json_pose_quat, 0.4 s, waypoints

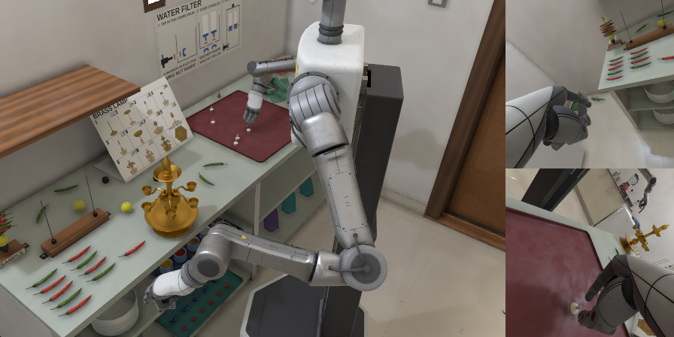R 382 -597 51, 31 3 -95, -11 99 0, 8, tips 16 33 134, 17 67 135, 7 47 81, -11 43 72. L 344 561 204, 0 0 -100, -99 -17 0, 0, tips 27 -85 102, 31 -119 131, 6 -43 70, -11 -41 64. Base. Camera 26 1246 1189, 14 -79 -60, -98 -20 2
{"right": {"position": [0.382, -0.597, 0.051], "rotation": [0.156, -0.053, 0.986, 0.008], "gripper": 0.008, "thumb": [0.016, 0.033, 0.134], "index": [0.017, 0.067, 0.135], "middle": [0.007, 0.047, 0.081], "ring": [-0.011, 0.043, 0.072]}, "left": {"position": [0.344, 0.561, 0.204], "rotation": [0.001, -0.765, 0.644, 0.000], "gripper": 0.000, "thumb": [0.027, -0.085, 0.102], "index": [0.031, -0.119, 0.131], "middle": [0.006, -0.043, 0.070], "ring": [-0.011, -0.041, 0.064]}, "base": [0.000, 0.000, 0.000]}

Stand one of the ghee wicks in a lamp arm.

{"right": {"position": [0.382, -0.597, 0.034], "gripper": 0.003, "thumb": [0.017, 0.038, 0.134], "index": [0.017, 0.064, 0.135]}, "left": {"rotation": [0.000, -0.765, 0.644, -0.001], "thumb": [0.027, -0.085, 0.103], "index": [0.031, -0.118, 0.131], "middle": [0.006, -0.043, 0.069], "ring": [-0.011, -0.041, 0.065]}}
